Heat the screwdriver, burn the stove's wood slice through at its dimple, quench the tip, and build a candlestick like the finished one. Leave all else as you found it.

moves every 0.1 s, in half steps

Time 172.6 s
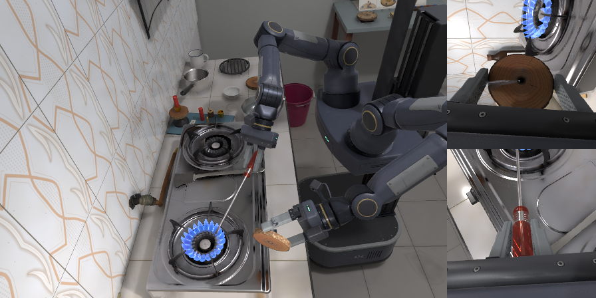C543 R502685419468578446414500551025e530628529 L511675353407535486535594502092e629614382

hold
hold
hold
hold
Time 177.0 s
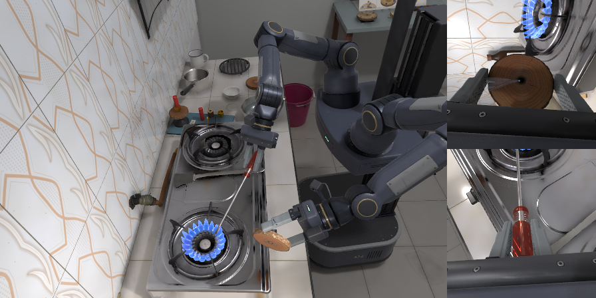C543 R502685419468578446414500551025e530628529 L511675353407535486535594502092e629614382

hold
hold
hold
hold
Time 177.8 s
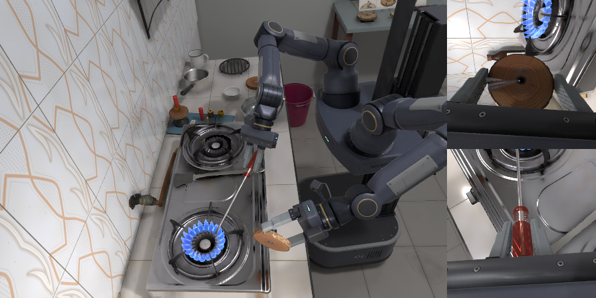C543 R502685419468578446414500551025e530628529 L511675353407535486535594502092e629614382

hold
hold
hold
hold
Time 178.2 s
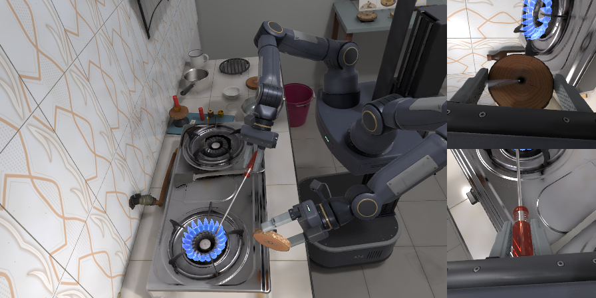C543 R502685419468578446414500551025e530628529 L511675353407535486535594502092e629614382

hold
hold
hold
hold
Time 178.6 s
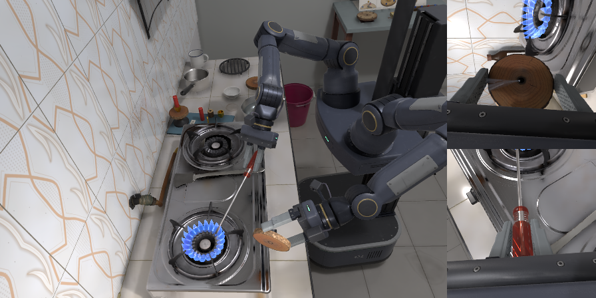C543 R502685419468578446414500551025e530628529 L511675353407535486535594502092e629614382

hold
hold
hold
hold
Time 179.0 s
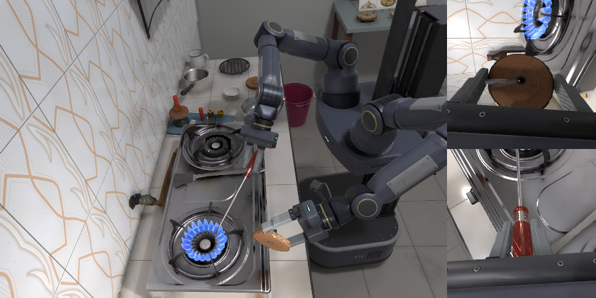C543 R502685419468578446414500551025e530628529 L511675353407535486535594502092e629614382

hold
hold
hold
hold
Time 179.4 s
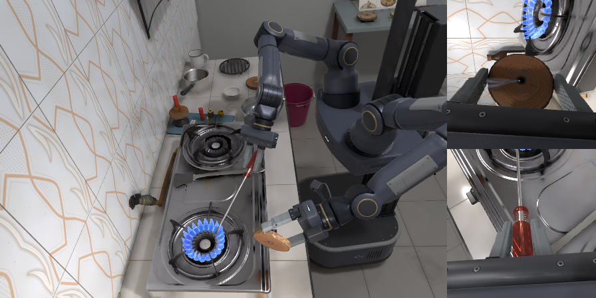C543 R502685419468578446414500551025e530628529 L511675353407535486535594502092e629614382

hold
hold
hold
hold
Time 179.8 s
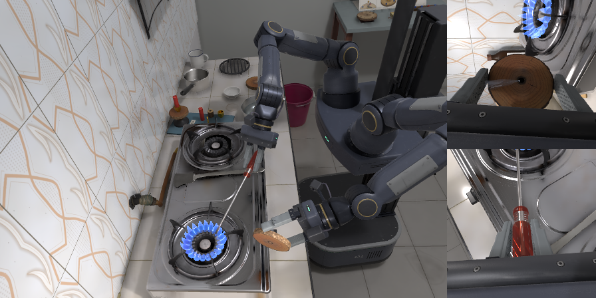C543 R502685419468578446414500551025e530628529 L511675353407535486535594502092e629614382

hold
R509484510
R517466520
R532450527
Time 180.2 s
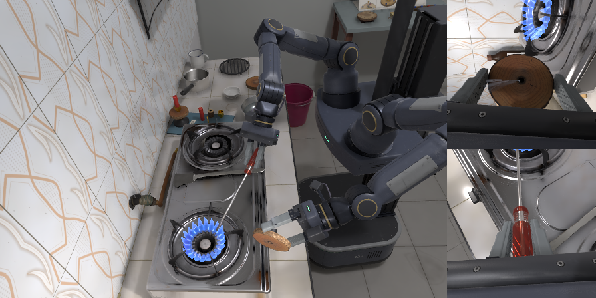C543 R504681421468578446414500551025e530625531 L511675353407535486535594502092e629614382

R551442524499498502500
R570448508497494503500
R587458489495492502500
R596466480495492502500
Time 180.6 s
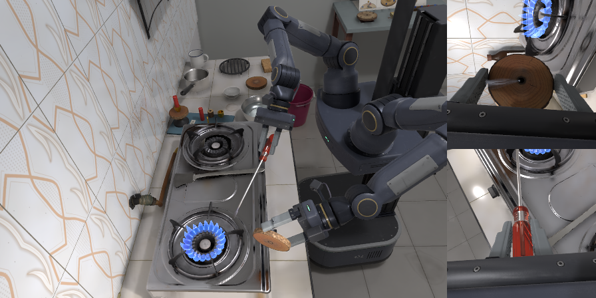C543 R518671423469576443412500548025e535616534 L511675353407535486535594502092e629614382

R594468479495492502500
R593470476494492504500
R583472472494492504500
R551484463495494502500
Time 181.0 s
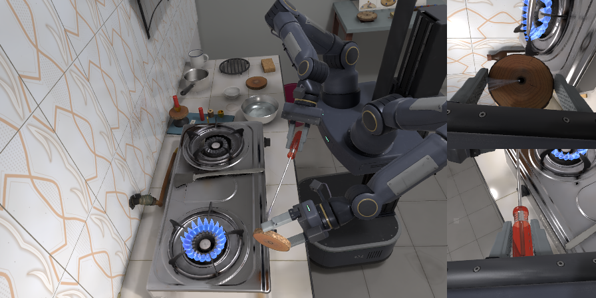C543 R537665417470573438410499543025e541610530 L511675353407535486535594502092e629614382

R518494451
R495502455
R490504467
R493500486
